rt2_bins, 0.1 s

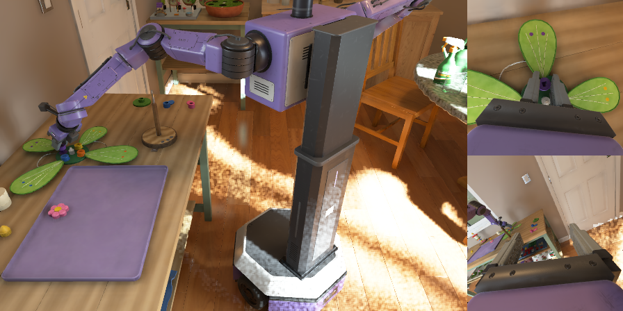R 303 -361 993, 72 69 -7, 64 -71 -29, 94. L 521 685 824, 58 21 -79, 34 -94 0, 24. Base. Camera -678 894 1507, 62 -52 -58, -65 -76 -1

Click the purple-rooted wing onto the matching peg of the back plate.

0 128 128 128 128 128 128 0 128 128 126 128 128 128 254 128 128 128
